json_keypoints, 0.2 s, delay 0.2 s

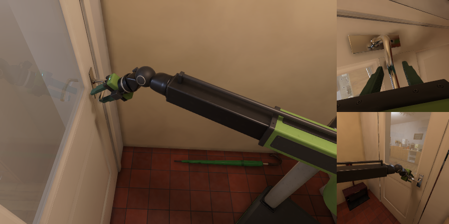R 423 -950 1011, 41 -66 -63, -47 44 -77, 49. Camera 728 -291 1756, -47 -43 -77, -72 69 6
{"arm": {"points": [374.0, -870.6, 1086.8, 439.5, -964.9, 1037.8, 406.9, -934.8, 984.9]}}

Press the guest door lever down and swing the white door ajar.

{"arm": {"points": [375.1, -871.0, 1087.4, 431.1, -956.7, 1022.9, 416.0, -942.9, 999.1]}}
